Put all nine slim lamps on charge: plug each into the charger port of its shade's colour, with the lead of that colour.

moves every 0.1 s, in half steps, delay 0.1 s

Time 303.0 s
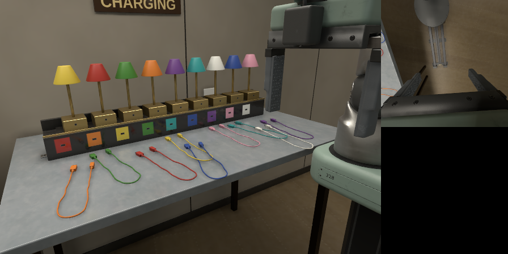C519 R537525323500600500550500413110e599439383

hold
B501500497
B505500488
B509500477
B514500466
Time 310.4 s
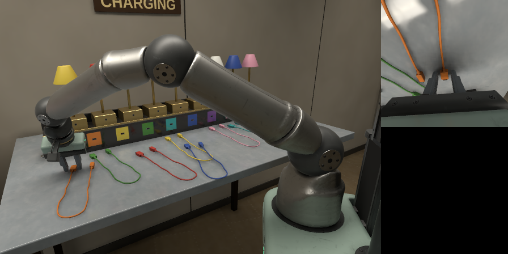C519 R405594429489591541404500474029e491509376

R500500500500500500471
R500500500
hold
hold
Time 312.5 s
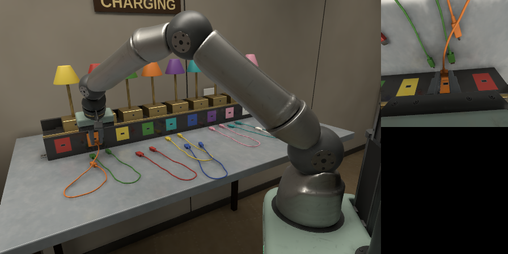C519 R415583458478591536414500449017e500498394

R488500519500502500500
R492500515
R491500513
R491500516
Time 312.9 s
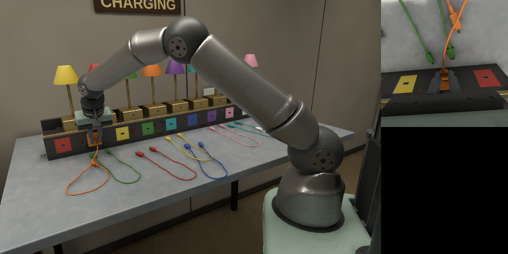C519 R412583461479591536413500450017e498501397

R490500518
R490500520
R488500519
hold
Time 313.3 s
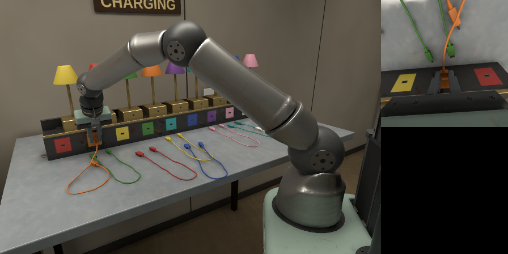C519 R411583463480591535413500450017e497502398

hold
R496500507
R500500503503500503514
hold
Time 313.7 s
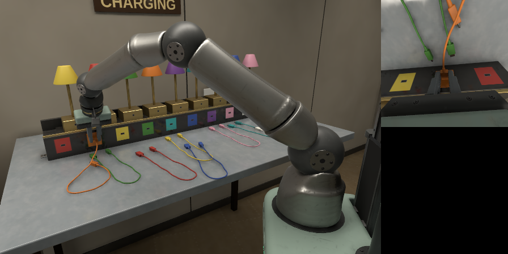C519 R411583463480591536413500450017e497502398

R500500500
hold
R503496497
R511480491
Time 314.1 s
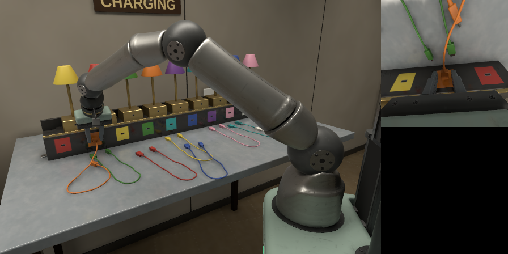C519 R411583463479591536413500450031e498502398

R527468481500498500500
R557480481500490500500
R584502483500482500500
R598512482500478500500
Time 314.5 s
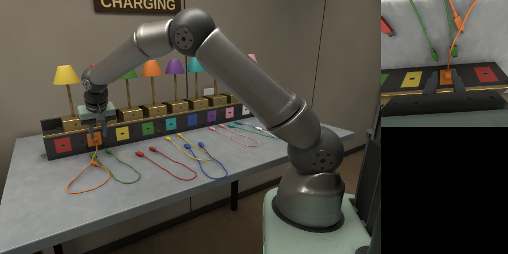C519 R418579460478591536415500447031e504494395

R599516481500478500500
R601516482500480500500
R598516482498482499500
R578512486498484499500
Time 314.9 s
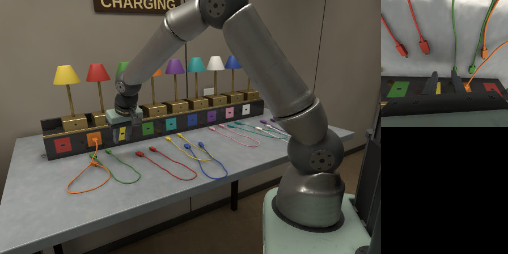C519 R443582456471590531426500432031e525479395

R553510491498490499500
R527506494500496497500
hold
R500500500500500500500
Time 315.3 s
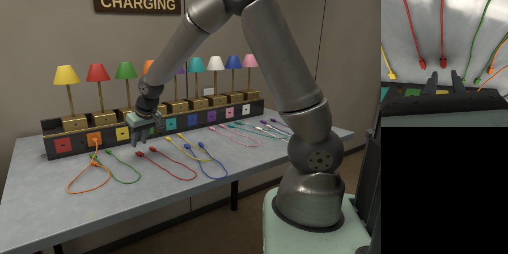C519 R453584454470591529431500428031e530476396

hold
hold
R502522501500504500500
R504542501500508500500
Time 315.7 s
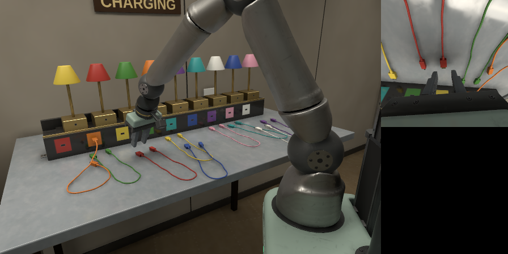C519 R453584454469591529431500428031e529476396

R503544500500506500500
R500532500500504500500
R500518500
R500508500
